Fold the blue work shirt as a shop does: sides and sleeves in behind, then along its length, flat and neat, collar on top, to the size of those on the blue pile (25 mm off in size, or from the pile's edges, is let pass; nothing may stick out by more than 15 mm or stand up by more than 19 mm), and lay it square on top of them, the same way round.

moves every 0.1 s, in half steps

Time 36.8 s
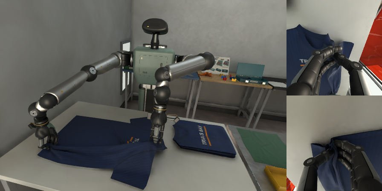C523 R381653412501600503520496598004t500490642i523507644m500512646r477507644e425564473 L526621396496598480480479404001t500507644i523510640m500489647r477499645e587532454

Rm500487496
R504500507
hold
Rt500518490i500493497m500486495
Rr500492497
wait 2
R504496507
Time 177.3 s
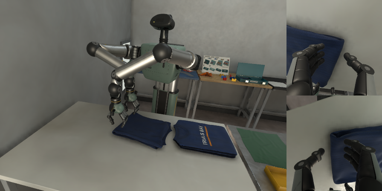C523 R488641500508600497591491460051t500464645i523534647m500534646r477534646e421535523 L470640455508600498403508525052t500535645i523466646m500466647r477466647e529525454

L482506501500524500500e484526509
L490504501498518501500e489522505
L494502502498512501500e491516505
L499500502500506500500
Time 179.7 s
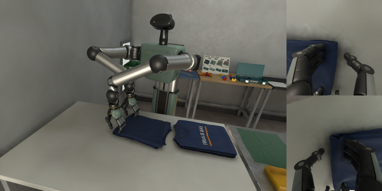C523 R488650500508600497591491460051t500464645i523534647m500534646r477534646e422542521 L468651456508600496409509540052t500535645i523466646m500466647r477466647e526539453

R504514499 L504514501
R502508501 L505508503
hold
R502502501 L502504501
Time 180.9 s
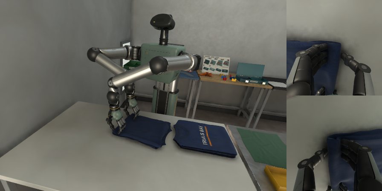C523 R490652500510599496591489460034t500473645i523526647m500526647r477526646e421545521 L469652455510599495409511539036t500527645i523473646m500474646r477474646e526541453

R504502501499500498500t500502500i500497500m500497500r500498500 L504504501t500498500i500501500m500502500r500501500
R504502501t500504500i500495500m500496500r500496500 L506502500t500495500i500504500m500504500r500504500
R506502500i500499500m500499500r500499500 L508502500500500500500m500504501r500503501
R506502498500500500500t500511497i500494499m500494499r500494499 L508502500499500498500i500504501m500504501r500504501
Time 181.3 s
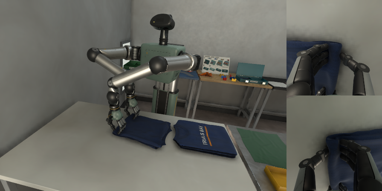C523 R490652499511599495591488460027t500477645i523522646m500522646r477522646e421545522 L470652455511599495409512539028t500523645i523477646m500478646r477477646e526541453

R506502498499500498500t500520492i500489497m500490497r500490497 L508502500i500504500m500503500
R506502500m500490497r500490497 L508504500499500498500t500491497m500504499r500503499
R506500500499500498500t500510496m500493498r500493498 Lt500483494i500507498m500508498r500507498
Rt500501501i500497500m500497500r500498501 Lt500483494m500507498r500507498
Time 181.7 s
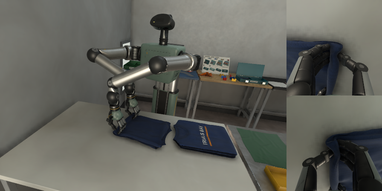C523 R491652499513599494591485460007t500491639i523514644m500516645r477514644e421546522 L471652455513599494409514539014t500514642i523481645m500482646r477482645e525541454

Rt500497503i500500501m500498501r500500502 L504502501t500491497i500504499m500505499r500505499
Rt500496503i500501501m500499501r500501501 Lt500498500i500502500r500502500
Rt500496503r500501501 Lt500501502i500501501m500502500
Ri500500501 Lt500503502i500500501m500501500r500500501
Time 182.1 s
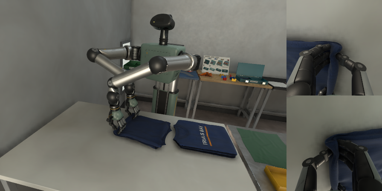C523 R491652499513599494591486460012t500486643i523515646m500516646r477515646e420546522 L471652454513599494409514539013t500513643i523482646m500483646r477483646e525541454

Rt500497502r500501501
Ri500500501 Lt500502501m500501500
Lt500502501
Lt500502501r500499500
Rm500500501 Lt500502501m500500501
Li500499501
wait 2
Rt500503499i500499500m500498499r500499500 Lt500497499i500501499m500502499r500501500
Rt500511496i500494498m500494498r500495499 Lt500489496i500506498m500506498r500505499
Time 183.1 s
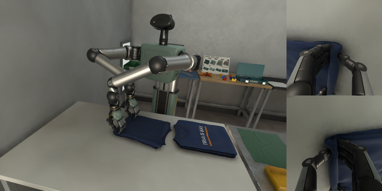C523 R491652499513599494591485460013t500485644i523515646m500516646r477515646e420546522 L471652454513599494409514539015t500516644i523482646m500483646r477483646e525541454

Rt500519491i500490496m500489496r500491497 Lt500481492i500510497m500510497r500510497
Rt500522489i500488496m500487496r500489496 Lt500479489i500512496m500513496r500512496
Rr500490496 Lt500482491i500511497
Ri500491497m500487496r500491497 Li500510497m500513496r500510497
Rt500516491m500486495 Lt500484492
Rt500517491
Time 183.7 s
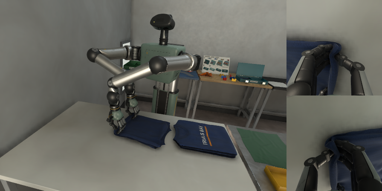C523 R492652499514599494591485460004t500492642i523509645m500515646r477509645e420546522 L471652454513599494409514539006t500508642i523487645m500485646r477488645e525541454

Rr500492497 Li500509497
hold
R501500502i500492497 L501502504t500483491m500514495
Lr500510496
Rr500492497 Li500509497
L502502501
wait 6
Rr500492497
hold
hold
hold
hold
R501498502 L502498501
R501494502501500502500 L502494501
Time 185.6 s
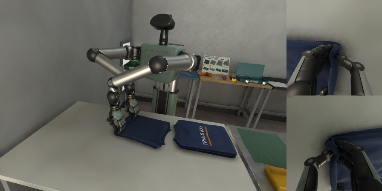C523 R492651499513599494591485460004t500492642i523509645m500515646r477509645e420545522 L471652454513599494409514539006t500508642i523488645m500485646r477488645e526541454

R502486501e505484495 L504488501
R504478501501500502500i500492497 L504480501
R506470500m500485495 L506470500501500502500i500509497
R508466498501500502500i500492497 L508464500r500509497
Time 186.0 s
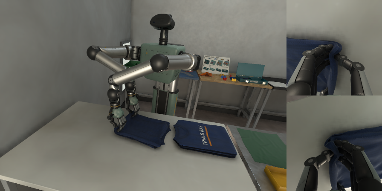C523 R492646499513599495591486460004t500492642i523508645m500515646r477507644e421541521 L472647454512599494409513539006t500508642i523489645m500485646r477489645e527538452

R508464498r500493497 L510462497501500502500
R508462498501500504500t500517491 L508460498
R508462498 L508462498502500501500
R508462498501500504500i500492497 L507460496
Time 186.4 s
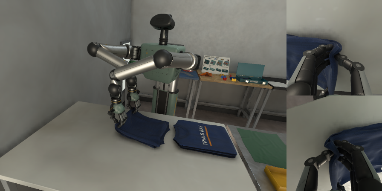C523 R493639498511599495591488460004t500492642i523508645m500515646r477507644e423535520 L473640454511599495409512539006t500508642i523489645m500485646r477489645e530532450

R505462496t500518490r500493497 L508462498501500502500r500509496
R505462495501500504500e508466498 L507460496501500504500
R507462496e512466497 L509460495
R509460495e512470499 L509460494501500502500
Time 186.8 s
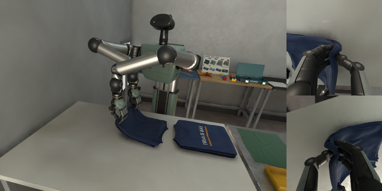C523 R494630497509599496591490460004t500492642i523507645m500515646r477507644e425528519 L474630452509600496409510540006t500508642i523489645m500485646r477489645e535526448

R507462494501500504500e508468500 L507462494501500502500
R505464495 L504462493501500502500
R504462493502500501500 L504462493502500501500
R502462493502500501500 L504462493501500504500
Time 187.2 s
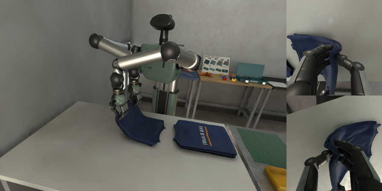C523 R495622495508600497591492460004t500492642i523507645m500515646r477507644e427522520 L475622450507600497409508540006t500508642i523489645m500485646r477489645e538521447

R502464493501500504500 L502464493
R502466491 L502464491501500502500
R499466490501500504500 L500464492502500501500
R497464490 L497464490e505472509
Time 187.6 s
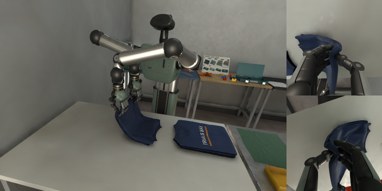C523 R495614492505600498592494460004t500492642i523507645m500515646r477507644e428516521 L475615448506600498408506540006t500508642i523489645m500485646r477489645e541517447

R497466488501500502500 L495466489501500502500e502466514
R495466489501500504500 L494466487501500504500e503472512
R494466487 L494466487
R494466485501500502500 L493466483501500502500
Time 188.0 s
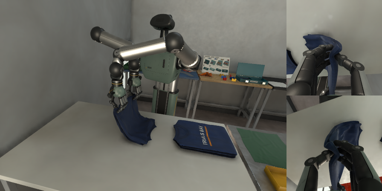C523 R493607489504600498592496460004t500492642i523507645m500515646r477507644e429511522 L473607445504600498408504540006t500508642i523489645m500485646r477489645e542511449

R491468484501502504500e511464511 L491468484501500502500
R489468482e518452514 L491466484501500504500
R491468482502500501500e514464513 L491466482
R491468482502500501500 L490468480501500502500
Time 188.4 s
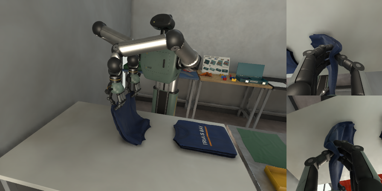C523 R490600485502600499592498460004t500492642i523507645m500515646r477507644e432503525 L470601441502600499408502540006t500508642i523489645m500485646r477489645e542508451

R488470480501500504500 L486470481501500502500
R486470481 L485470481501500504500
R489476484501500502500e508482506 L489474484
R492480488501500502500e510478508 L492480488501500502500
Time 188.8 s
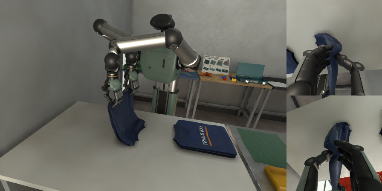C523 R487594481501600500592499460004t500492642i523507645m500515646r477507644e434499527 L467595437500600500408500540006t500508642i523489645m500485646r477489645e540506453

R496486493e512480505 L495486491
R496490495e510484506 L498490494
Re507492502 L499494498
hold
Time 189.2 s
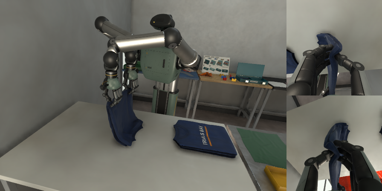C523 R486593480500600500592500460004t500492642i523507645m500515646r477507644e436496528 L466594435500600500408500540006t500508642i523489645m500485646r477489645e539506454

hold
hold
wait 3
R502490501e501492498 L502488501e496494501
R502474501e501476498 L502474501e496478501
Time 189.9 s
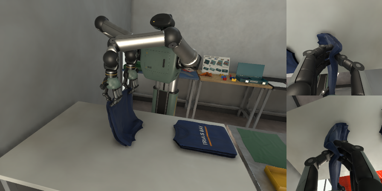C523 R486591480500600500592500460004t500492642i523507645m500515646r477507644e436495528 L466592435500600500408500540006t500508642i523489645m500485646r477489645e539505454

R502458501e499462498 L502458501e496466501
R503448503e500456500 L503448503e495458504
R503444503e501454502 L503444503e495456505
R502452501e502458499 L502452501e495460504
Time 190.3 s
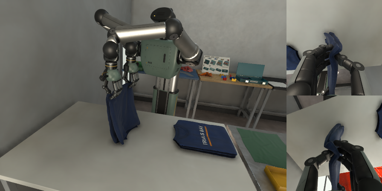C523 R486582480500600500592500460004t500492642i523507645m500515646r477507644e436485529 L466582436500600500408500540006t500508642i523489645m500485646r477489645e539495455

R502458501e501462498 L502460501e494464502
R501462502e501464496 L502462501e496466499
R501470502e498466494 L502468501e495468497
R502484501e500480492 Le495482497
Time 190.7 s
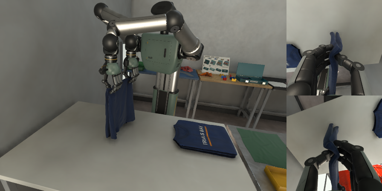C523 R486574480500600500592500460004t500492642i523507645m500515646r477507644e436477529 L466574436500600500408500540006t500508642i523489645m500485646r477489645e539487454

hold
hold
hold
hold
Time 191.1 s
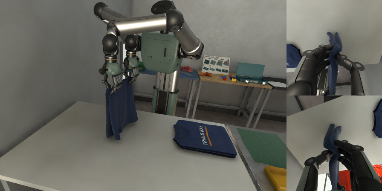C523 R486574480500600500592500460004t500492642i523507645m500515646r477507644e436476528 L466574435500600500408500540006t500508642i523489645m500485646r477489645e539486454

hold
hold
hold
hold
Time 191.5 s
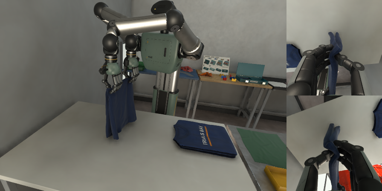C523 R486574480500600500592500460004t500492642i523507645m500515646r477507644e436476528 L466574435500600500408500540006t500508642i523489645m500485646r477489645e539486454

hold
hold
hold
hold
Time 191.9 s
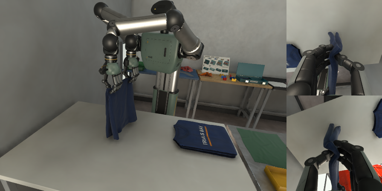C523 R486574480500600500592500460004t500492642i523507645m500515646r477507644e436476528 L466574435500600500408500540006t500508642i523489645m500485646r477489645e539486454

hold
hold
hold
hold
hold
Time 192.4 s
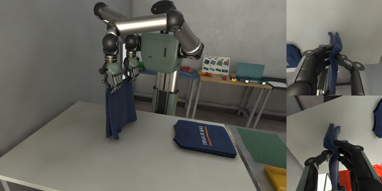C523 R486574480500600500592500460004t500492642i523507645m500515646r477507644e436476528 L466574435500600500408500540006t500508642i523489645m500485646r477489645e539486454

hold
hold
B499502501
B494509506
B486519512
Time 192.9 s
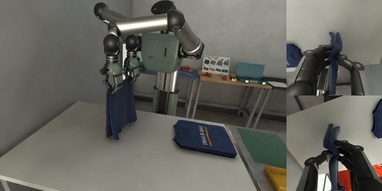C523 R488574479501600500592499461004t500492642i523507645m500515646r477507644e438476527 L469575435501600500408501539006t500508642i523489645m500485646r477489645e541486454

B478530519
B472538524
B468545529
B465549532
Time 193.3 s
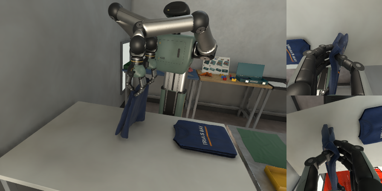C523 R519573477500600500595500469004t500493642i523507645m500515646r477506644e461476521 L503574431500600500405500531006t500508642i523489645m500485646r477489645e570486455

B464549532
B464548532
B466545530
B470541526
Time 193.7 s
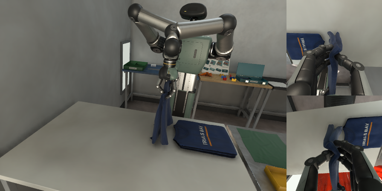C523 R552574477500600500597500478004t500493642i523507645m500515646r477506644e490476515 L540574429500600500402500522006t500508642i523489645m500485646r477489645e604486460

B475535522
L501498502 B482524516
B489514510
hold
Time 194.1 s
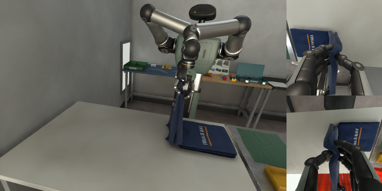C523 R568573478500600500598500482004t500493642i523507645m500515646r477506644e506476514 L559574430499600500402499518006t500508642i523489645m500485646r477489645e623486465

hold
hold
hold
hold
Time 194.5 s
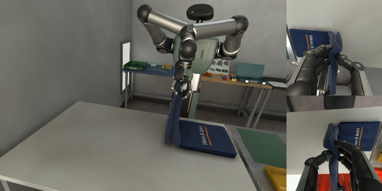C523 R565574477501600500598499482004t500493642i523507645m500515647r477506644e506476514 L556574430500600500402500518006t500508642i523489645m500485646r477489645e623486464

hold
hold
hold
hold
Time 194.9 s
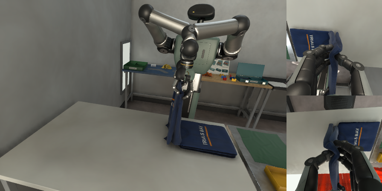C523 R567574478500600500598500482004t500493642i523507645m500515647r477506644e506476514 L557574430500600500402500518006t500508642i523489645m500485646r477489645e624486464

hold
hold
hold
hold
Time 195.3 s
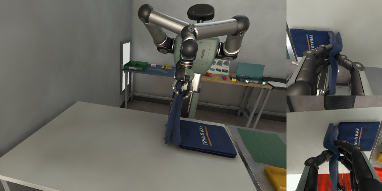C523 R566574478500600500598500482004t500493642i523507645m500515647r477506644e506476514 L557574430500600500402500518006t500508642i523489645m500485646r477489645e624486464

hold
hold
hold
hold
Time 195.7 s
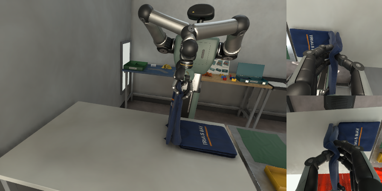C523 R566574478500600500598500482004t500493642i523507645m500515647r477506644e506476514 L557574430500600500402500518006t500508642i523489645m500485646r477489645e624486464

hold
hold
hold
hold
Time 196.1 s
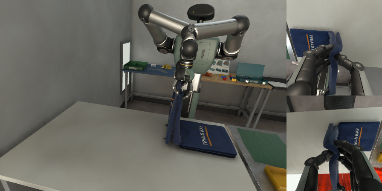C523 R566574478500600500598500482004t500493642i523507645m500515647r477506644e506476514 L557574430500600500402500518006t500508642i523489645m500485646r477489645e624486464

hold
hold
hold
hold
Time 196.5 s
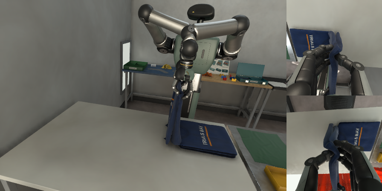C523 R566574478500600500598500482004t500493642i523507645m500515647r477506644e506476514 L557574430500600500402500518006t500508642i523489645m500485646r477489645e624486464

hold
hold
hold
hold
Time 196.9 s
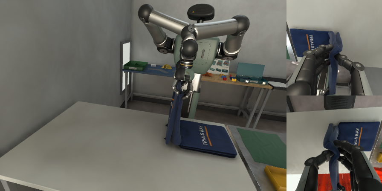C523 R566574478500600500598500482004t500493642i523507645m500515647r477506644e506476514 L557574430500600500402500518006t500508642i523489645m500485646r477489645e624486464

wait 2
R507498502 L507498502
R511498501 L511498501
R518500499 L518500499
R524502498 L526500497
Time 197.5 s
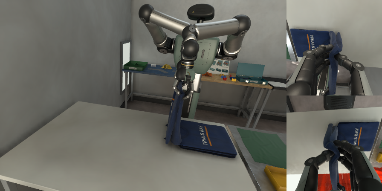C523 R568574477500600500598500482004t500493642i523507645m500515647r477506644e508476513 L558574430500600500402500518006t500508642i523489645m500485646r477489645e626486464

R534502495 L534502495
R538504496 L538504494
R543506497 L540506495
R542506495 L542506495
